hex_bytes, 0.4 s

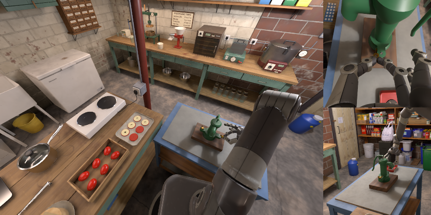R 502 819 445, -47 82 34, 51 -7 86, 0, tips 0 -12 175, 30 99 174, 0 8 178, -30 103 173. Base. Camera 1771, 0 74 68, 100 0 0

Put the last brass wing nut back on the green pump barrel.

8758DF8877E87F1823FFF8008008008007C881D8007EE7F980079682F800800800
